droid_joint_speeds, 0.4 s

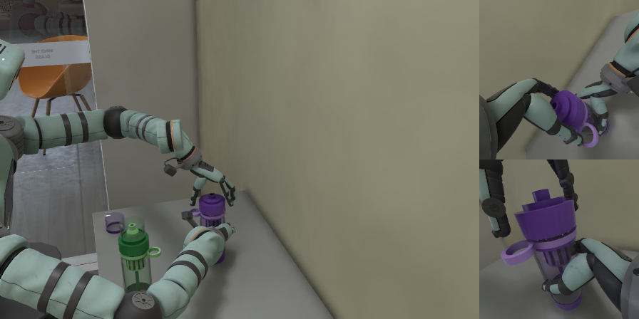R joints 67 43 -64 89 -108 24 -129, 572 29 878, -19 81 -55, 97 23 0, 51, tips 13 9 104, 18 71 105, 4 74 105. L joints 89 40 -60 96 85 -98 89, 575 21 976, -1 1 -100, -97 25 1, 81, tips 13 9 103, 17 -88 105, 4 -88 106. Torso joints 197. Base. Camera 302 -1028 1606, 28 86 -43, 95 -31 1

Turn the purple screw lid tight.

[0.00, 0.00, 0.00, 0.00, 0.00, 0.00, 0.01, 0.56, 0.000, 0.000, 0.000, 0.000, 0.000, 0.000, 0.000, 0.000, 0.000, 0.59, -0.36, -0.66, -0.46, 0.79, -0.99, 2.31, 0.00, 0.000, 0.000, 0.000, 0.000, 0.000, 0.000, 0.000, 0.000, 0.000, 0.000, 0.000, 0.000, 0.000]
